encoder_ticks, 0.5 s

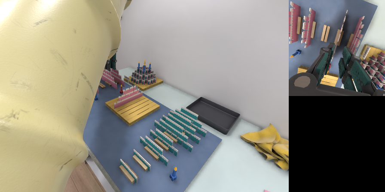R joints 121 -6 31 54 -24 -72 -28, 935 75 935, -1 0 -100, 85 -53 -1, 22. Torso joints 505. Camera 232 -288 1229, 83 18 -53, 25 -97 6
3423,1978,2400,2665,1773,1233,1729,22,505

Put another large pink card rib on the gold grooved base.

3418,1977,2397,2674,1772,1247,1732,22,505
